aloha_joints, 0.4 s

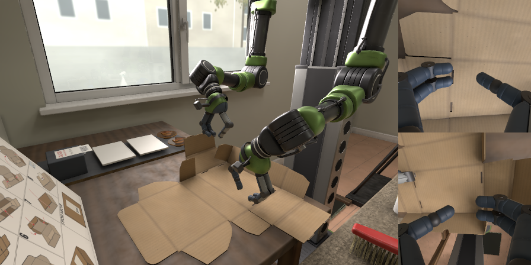R joints -10 0 102 48 -88 99, 482 -51 141, 12 16 -98, 6 -99 -16, 30, tips 0 -23 128, 12 23 129, -12 23 129. L joints 1 7 78 47 -81 84, 525 137 37, 9 -11 -99, 6 -99 12, 33, tips 0 25 130, 12 -25 131, -12 -25 132. Torso joints 745. Base. Camera 926 486 410, -54 -77 -34, -82 58 -2
[0.026, 0.120, 1.356, 0.825, -1.418, 1.468, 0.26, 0.000, 0.025, 0.130, 0.012, -0.025, 0.131, -0.012, -0.025, 0.132, -0.166, 0.007, 1.780, 0.832, -1.534, 1.722, 0.23, 0.000, -0.023, 0.128, 0.012, 0.023, 0.129, -0.012, 0.023, 0.129, 0.745, 0.000, 0.000, 0.000]

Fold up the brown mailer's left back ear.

[0.234, 0.342, 0.965, 0.872, -1.539, 1.255, 0.26, 0.000, 0.025, 0.130, 0.012, -0.025, 0.131, -0.012, -0.025, 0.131, -0.334, -0.002, 1.604, 0.704, -1.302, 1.713, 0.26, 0.000, -0.025, 0.130, 0.012, 0.024, 0.130, -0.012, 0.024, 0.130, 0.746, 0.000, 0.000, 0.000]
